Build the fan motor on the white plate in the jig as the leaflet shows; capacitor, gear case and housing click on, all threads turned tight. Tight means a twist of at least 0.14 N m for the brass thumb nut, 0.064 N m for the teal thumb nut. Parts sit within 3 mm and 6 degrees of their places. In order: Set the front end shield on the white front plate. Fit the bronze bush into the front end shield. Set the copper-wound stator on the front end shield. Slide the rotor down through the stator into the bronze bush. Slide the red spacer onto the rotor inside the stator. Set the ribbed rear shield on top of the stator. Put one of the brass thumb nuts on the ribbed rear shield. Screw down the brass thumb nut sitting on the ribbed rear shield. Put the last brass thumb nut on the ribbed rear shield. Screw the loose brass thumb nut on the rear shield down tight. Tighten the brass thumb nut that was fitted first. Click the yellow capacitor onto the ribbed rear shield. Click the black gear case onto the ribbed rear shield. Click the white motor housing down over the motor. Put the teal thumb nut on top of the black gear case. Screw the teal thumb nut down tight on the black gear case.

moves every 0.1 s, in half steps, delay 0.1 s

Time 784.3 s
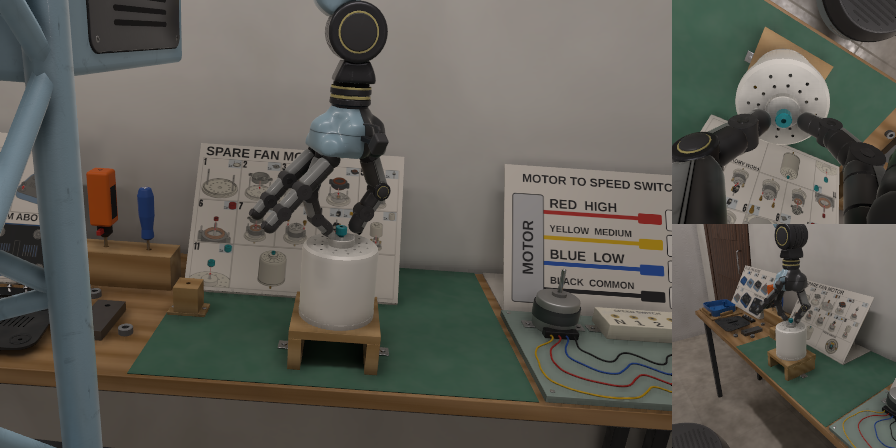C519 R510572462500600500403500478027t500474676i530625657m500524678r470625656e452403449

R502500499499588498500e465520514
R500500500499588498500
R501500502500588497500
R500500500500588500500
R502500499500586500500
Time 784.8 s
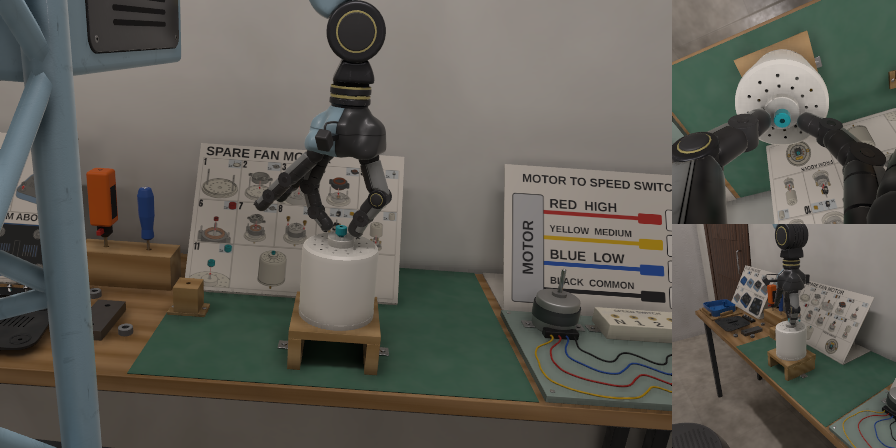C519 R510572462500600500417500556027t500474676i530625657m500524678r470625656e443409453

R502500499499586498500
R500500500499584498500
R498500501500584500500
R502500499500586500500e470526510
R502500499500586497500
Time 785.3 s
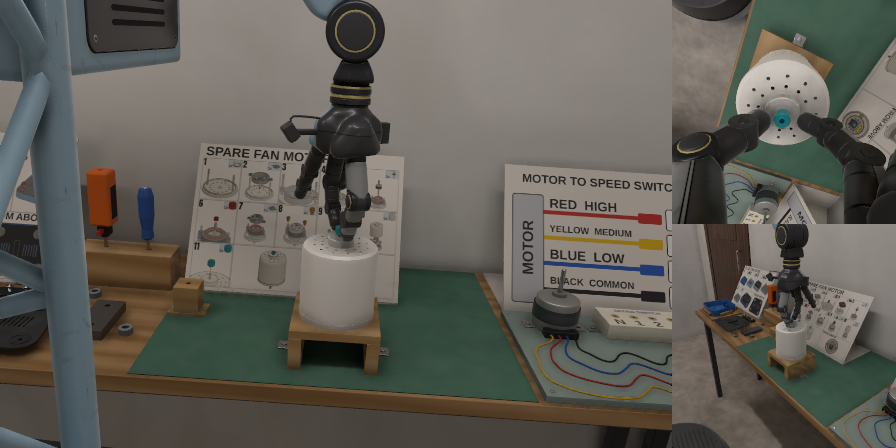C519 R510572462499600500482500598027t500474676i530625657m500524678r470625656e435415455

R500500500500584497500
R500500500500584500500
R502500499500586500500
R501500502500586500500
R498500501500584500500
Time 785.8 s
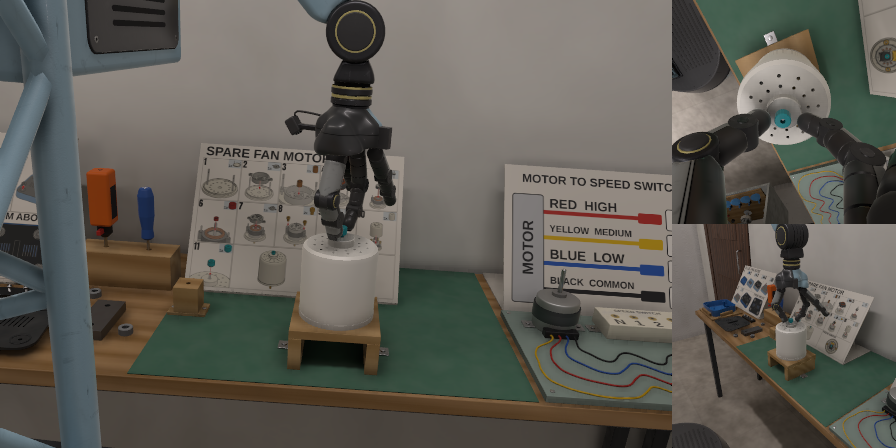C519 R510572462500600500558500582027t500474676i530625657m500524678r470625656e430420457

R500500500500584500500e470526508
R502500499502582499500
R500500500500560497500
R500498500500528500500
hold
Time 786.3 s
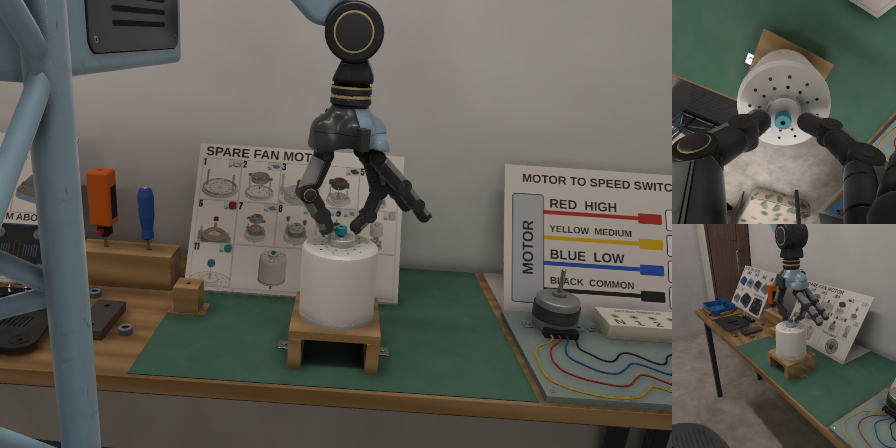C519 R510572462500600500596500529027t500474676i530625657m500524678r470625656e425424458

R502500499500500500500
hold
hold
hold
R500500500t500504500m500497500
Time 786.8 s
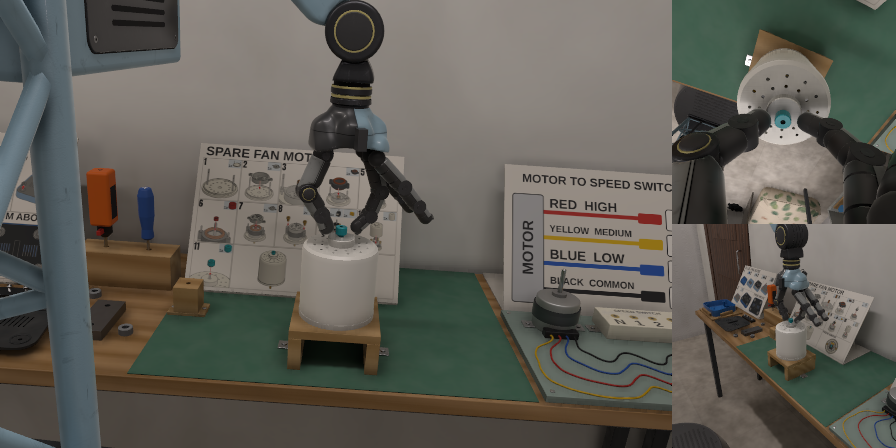C519 R510572462500600500596500528027t500474676i530625657m500524678r470625656e426424458

Rt500505500m500496500
hold
Rt500505500m500496500
Rt500505500m500496500
Rt500505500m500496500
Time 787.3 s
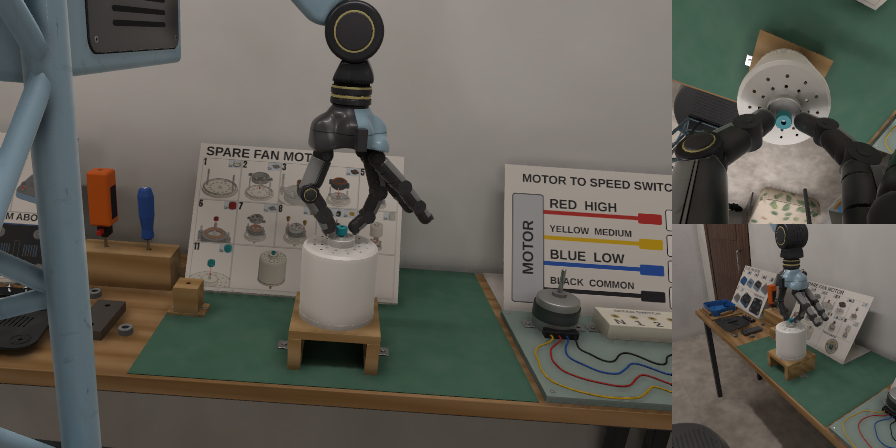C519 R510572462500600500596500528017t500480676i530625657m500520678r470625656e426424458

Rt500501500m500499500
Rt500502499i500499501m500495498r500497503
Rt500504498i500494505m500493497r500493506
Ri500492507r500493506
Rt500505498i500492506m500493498r500492506
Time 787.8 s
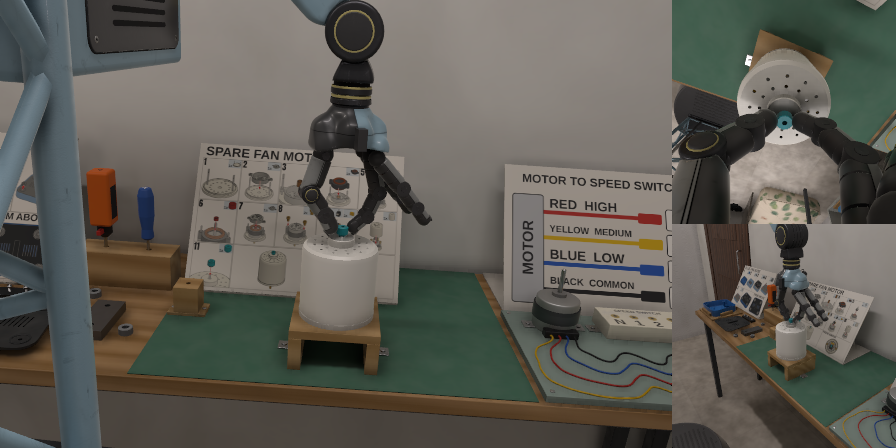C519 R510572462500600500596500528014t500481676i530620661m500518677r470620661e426424458

Ri500492506r500492506
Ri500493505r500492506
Ri500492505r500492505
Ri500493505r500492505
Ri500494504r500493504
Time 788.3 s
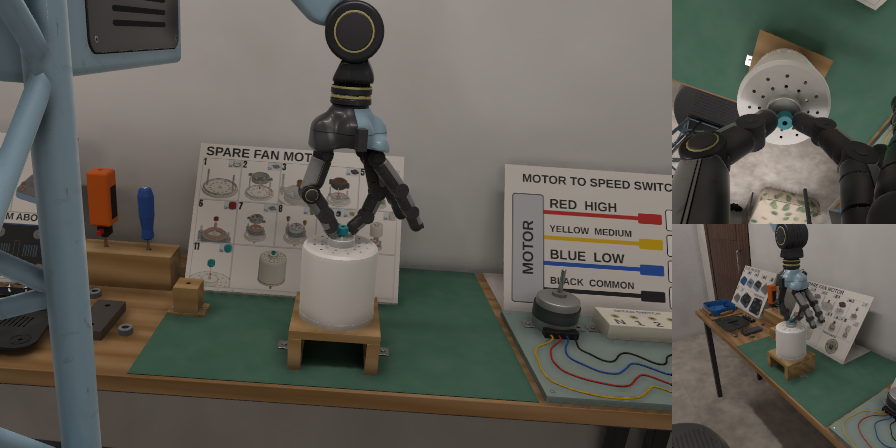C519 R510572462500600500596500528013t500482676i530608670m500518678r470608670e426424458

Ri500495503r500493504
Ri500498501
hold
R500500500500478500500i500499500r500498501e515486496
R500500500500444500500
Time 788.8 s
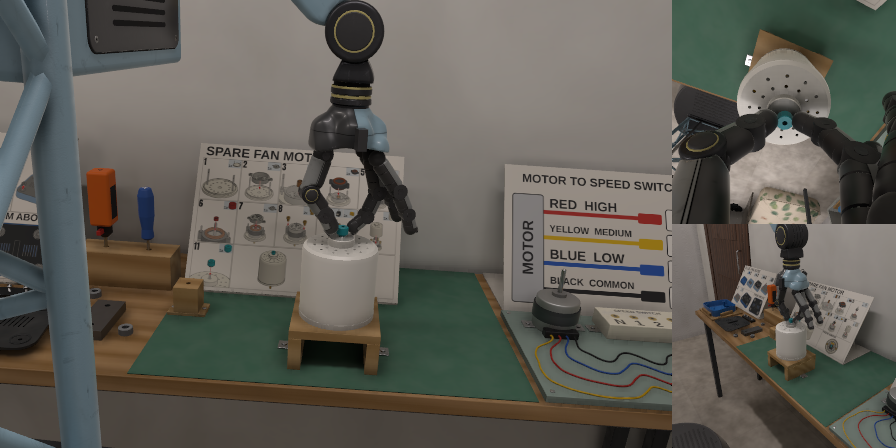C519 R510572462500600500594500534013t500482676i530604672m500518678r470601673e427423458

R500500500500422500500i500498501
R498500501498416501500i500497501
R498500501498416501500
R502500499501416502500
R502500499501416502500
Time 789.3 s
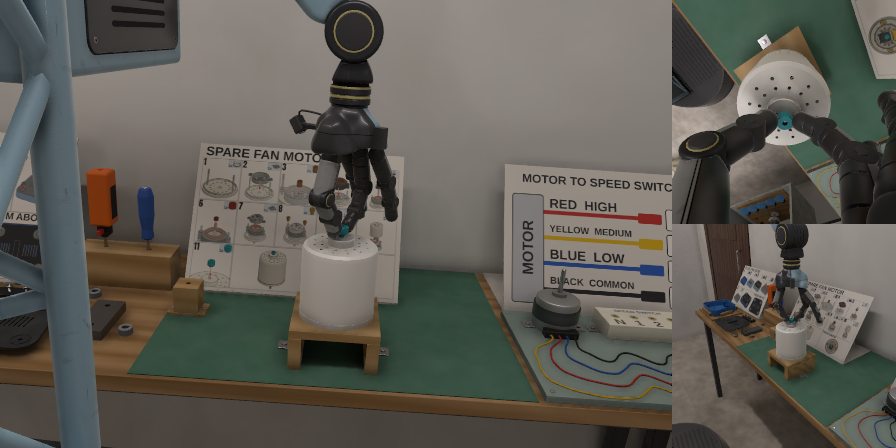C519 R510572462500600500546500589013t500482676i530600674m500518678r470600674e431419457

R499500498500416500500
R498500501500416500500
R500500500498416501500
R502500499498416501500
R500500500500416500500
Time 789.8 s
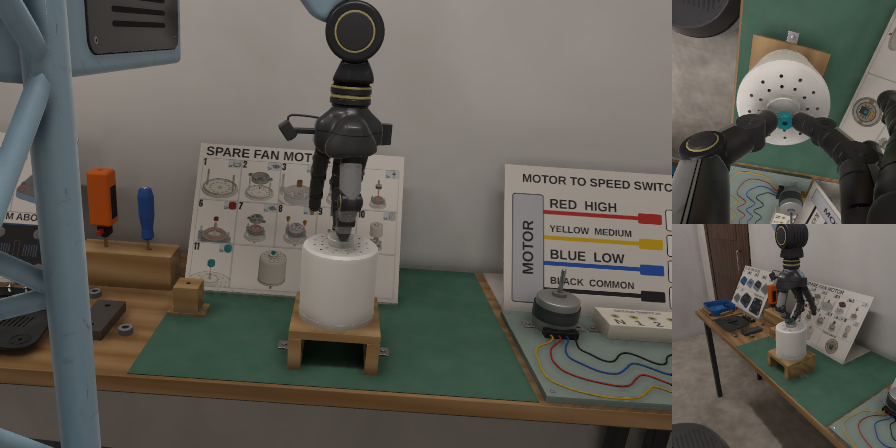C519 R510572462500600500470500595013t500482676i530600673m500518678r470600674e435415455

R497500500501416502500
R500500500501416502500
R500502500500414500500
R500500500500414500500
R497500500500414500500
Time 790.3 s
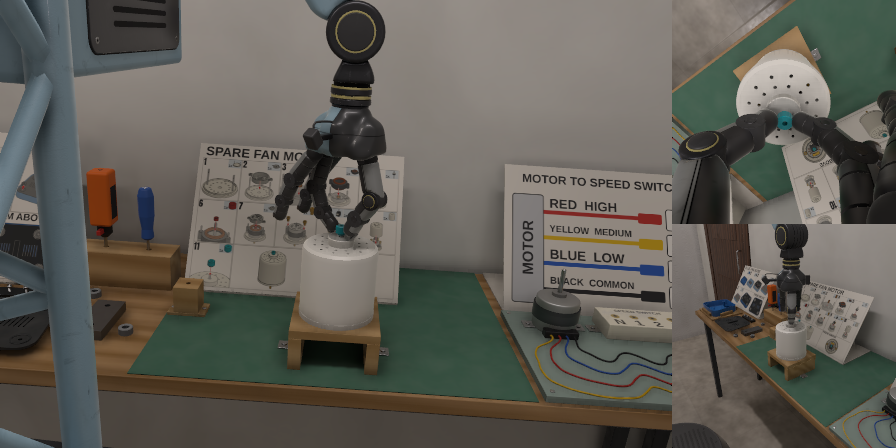C519 R510572462500600500411500546013t500481676i530600673m500518678r470600674e442410453

R500500500501414502500
R500500500500412503500e536478488
R498500501498410501500
R497502500500408500500
R497502500501408502500
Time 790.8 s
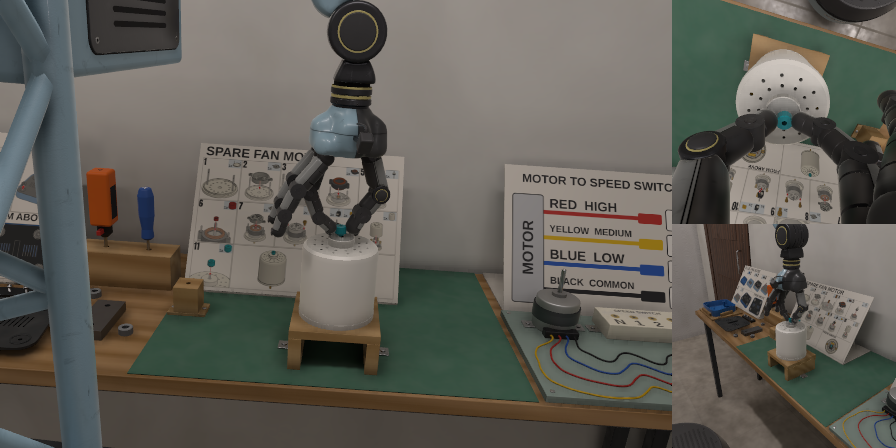C519 R510572462500600500406500467013t500481676i530600673m500517677r470600674e450404450

R499500498501410502500
R499500498501408502500e548478481
R497500500500404500500
R499502498500400500500e553480477
R499502498500398503500
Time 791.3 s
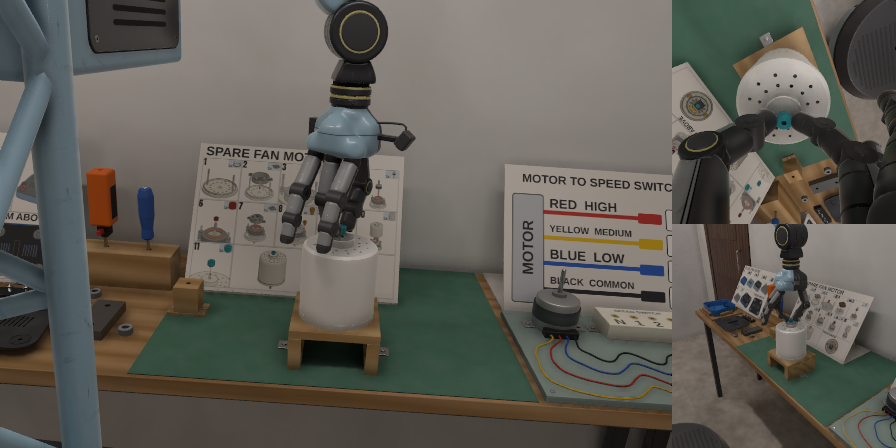C519 R510572462501600500465500406013t500481676i530600673m500517677r470600674e462399445

R499500498500394503500
R497502500501392502500
R497502500501392502500
R500500500501392502500e555488473
R500500500501416502500
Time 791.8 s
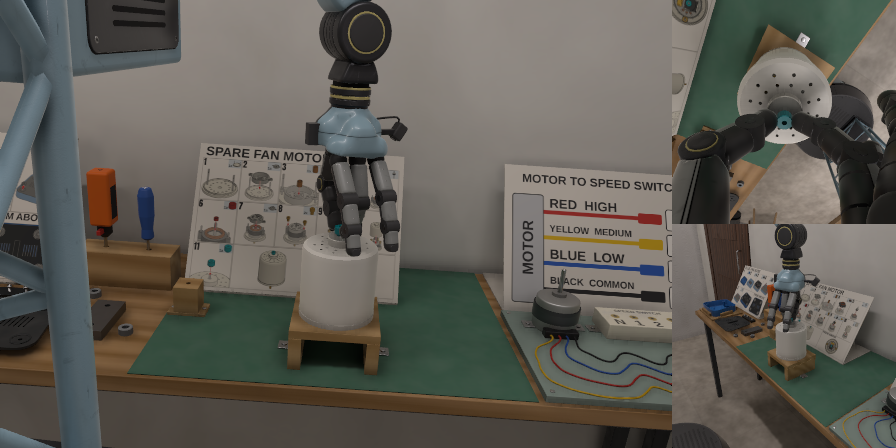C519 R510571462500600500560500420013t500481676i530600673m500518678r470600674e476394438

R499502498500458500500
hold
hold
hold
Rt500502499m500496499
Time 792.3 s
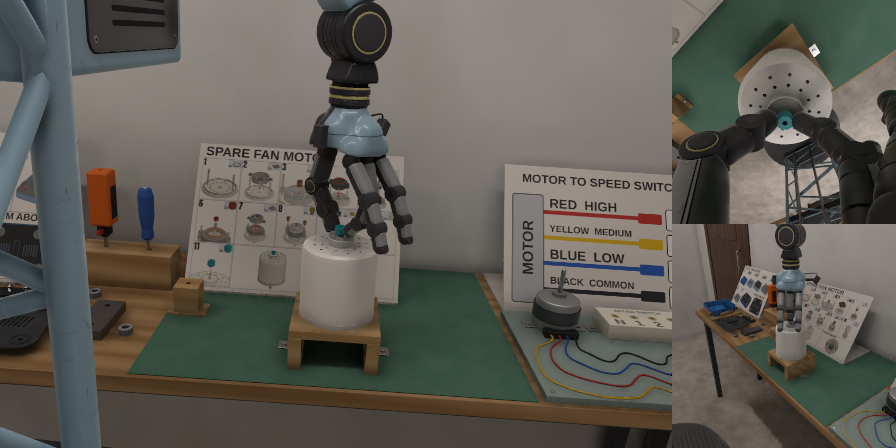C519 R510572462500600500574500432013t500481675i530600673m500518678r470600674e478394437

Rt500499500m500499500
Rm500501500
R500500500t500499500
Rt500499500m500501500
Rt500498500m500501500
Rt500495500m500505500
Rt500496500
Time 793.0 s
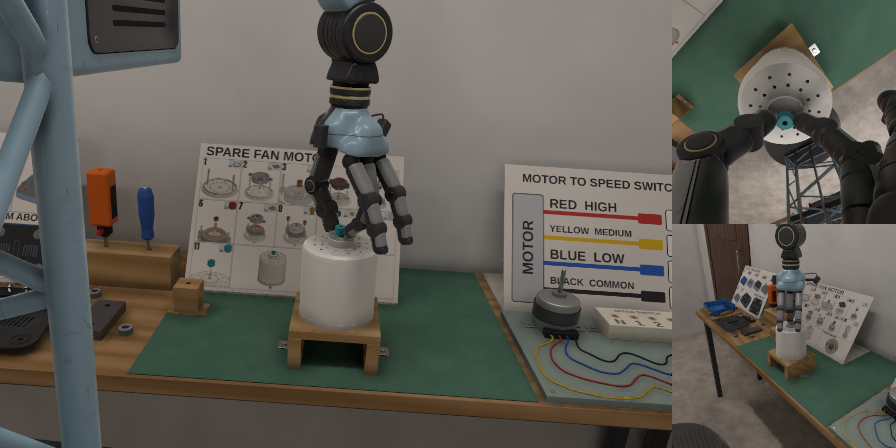C519 R510572462500600500573500432018t500479676i530600673m500520678r470600674e478394437

Rt500496500i500507496m500503500r500507496
Ri500514492r500515491
Ri500515491r500516490
Rt500499500i500513491r500515489
Ri500511491r500510492
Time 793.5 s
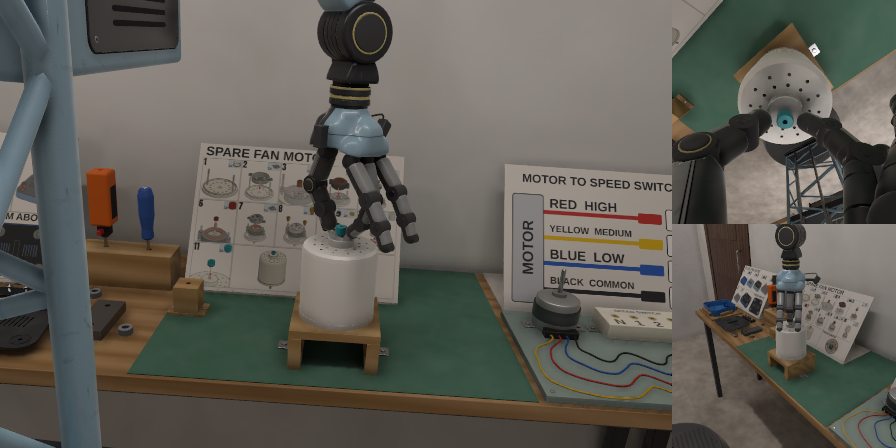C519 R510572462500600500573500432026t500475676i530614666m500524678r470615665e478394437

Ri500509493r500507494
R500500500498524501500
R500498500498566501500i500503498r500502498e479504511
R498498501500598500500
R500498500500608500500r500501499
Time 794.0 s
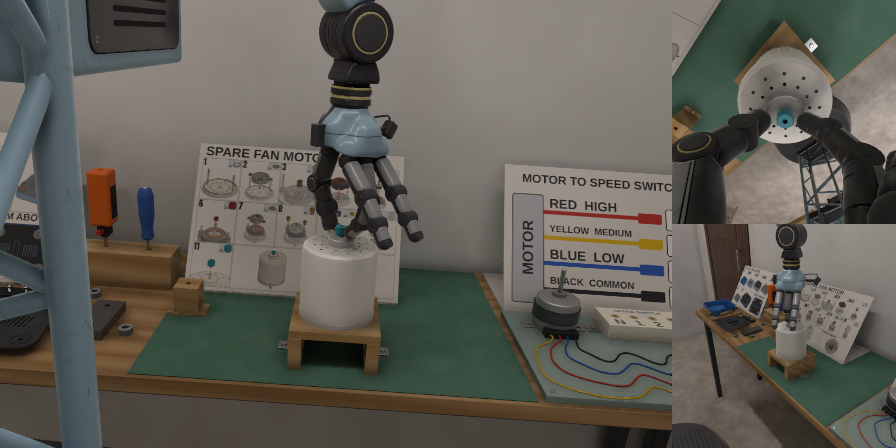C519 R510571462499600500549500413026t500474676i530625657m500524678r470624658e474395439

R502498499499608498500
R501498502499606498500
R498500501499604498500
R500500500499600498500
R502500499499598498500e449522522
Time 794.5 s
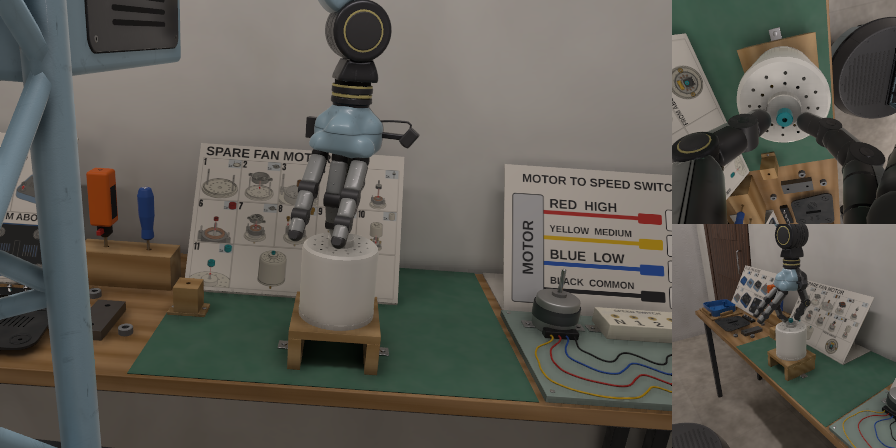C519 R510571462499600500454500411026t500474676i530625657m500524678r470624657e459400446

R500500500499594498500
R500500500499592498500
R500500500499590498500e459522516
R500502500499590498500
R500500500499590498500
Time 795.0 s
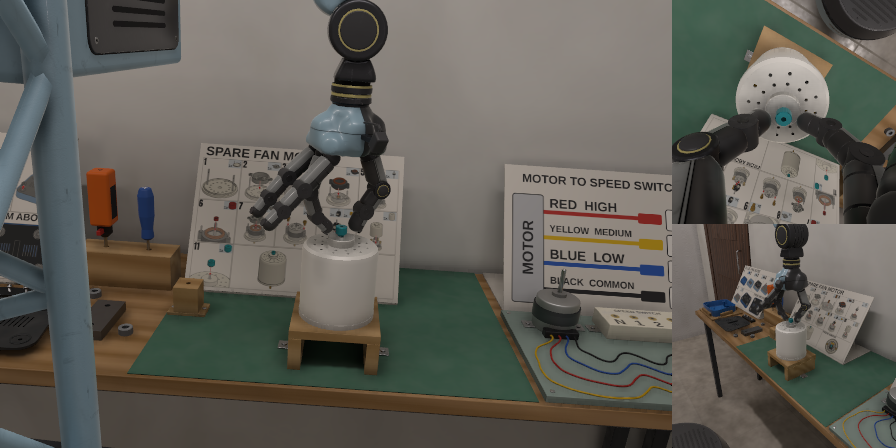C519 R510571462499600500403499478026t500474676i530625657m500524678r470624657e448406451

R500498500499588498500
R500500500499586498500
R500500500500586500500
R502500499500588500500e465528514
R502500499499586498500
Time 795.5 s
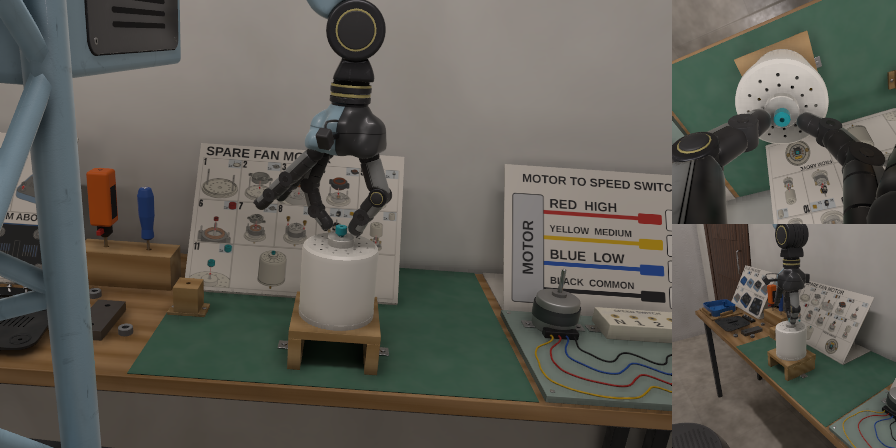C519 R510571462499600500417499556026t500474676i530625657m500524678r470624657e438412454

R500500500499584498500
R500500500500584500500
R503500500500584500500
R501500502499584498500
R498500501499582498500
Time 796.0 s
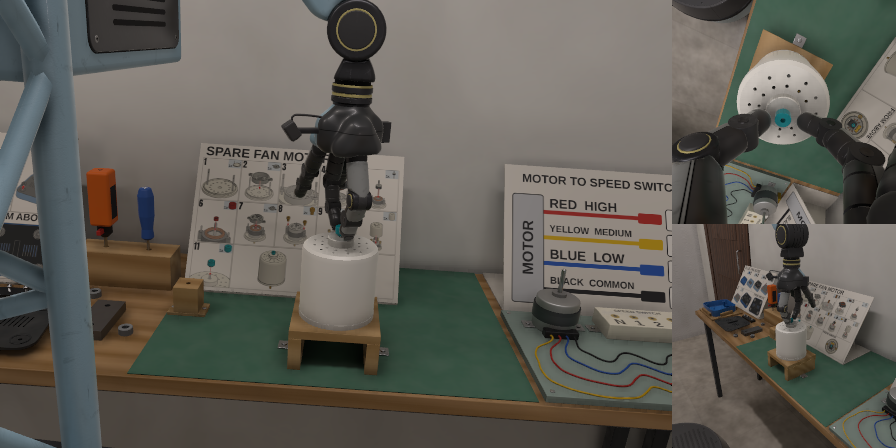C519 R510571462499600500481500598026t500474676i530625657m500524678r470624657e432417456

R500500500500582500500
R502500499500584500500
R502500499500584500500
R498500501499584498500
R500500500499584498500e481520505
